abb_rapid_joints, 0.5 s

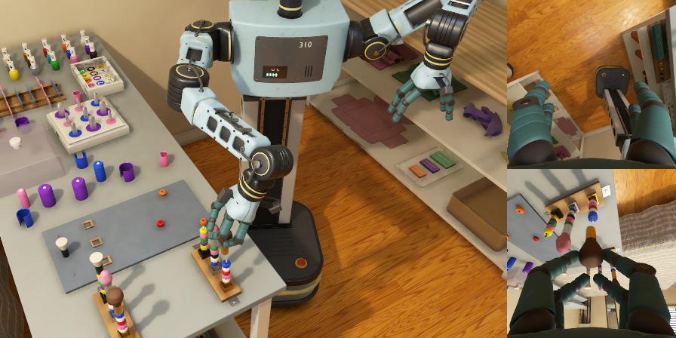R joints 98 15 -100 53 76 -103 29, 612 -219 219, 4 -47 -88, 99 10 -1, 29, tips 19 -23 131, 19 22 131, -19 10 128, -19 -10 128. L joints -9 130 30 112 -47 90 -54, 386 279 361, 0 0 -100, 0 -100 0, 112, tips 19 66 131, 19 -66 131, -19 -66 131, -19 66 131. Torso joints 696. Base. Camera 1334 -246 1076, -73 10 -68, 10 99 4
T_ROB_R: MoveAbsJ [97.9,14.6,-99.8,52.5,76.3,-103.2,28.7], vmax, fine, tool0;
T_ROB_R: g_MoveTo 29.1;
T_ROB_R: Set_thumb [18.6,-22.9,131.0];
T_ROB_R: Set_index [18.6,22.4,131.4];
T_ROB_R: Set_middle [-18.6,10.0,127.7];
T_ROB_R: Set_ring [-18.6,-10.0,127.7];
T_ROB_L: MoveAbsJ [-8.8,129.9,30.1,111.8,-47.2,89.6,-54.2], vmax, fine, tool0;
T_ROB_L: g_MoveTo 111.7;
T_ROB_L: Set_thumb [18.6,66.1,131.0];
T_ROB_L: Set_index [18.6,-66.1,131.0];
T_ROB_L: Set_middle [-18.6,-66.1,131.0];
T_ROB_L: Set_ring [-18.6,66.1,131.0];
Set_torso [696.1];
Set_base [0.0,0.0,0.0];

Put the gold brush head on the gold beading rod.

T_ROB_R: MoveAbsJ [97.0,13.0,-99.8,50.6,75.7,-102.2,28.5], vmax, fine, tool0;
T_ROB_R: g_MoveTo 14.2;
T_ROB_R: Set_thumb [18.6,-14.9,129.1];
T_ROB_R: Set_index [18.6,9.2,127.8];
T_ROB_R: Set_middle [-18.6,9.7,127.6];
T_ROB_R: Set_ring [-18.6,-9.7,127.6];
Set_base [0.0,-0.1,0.0];
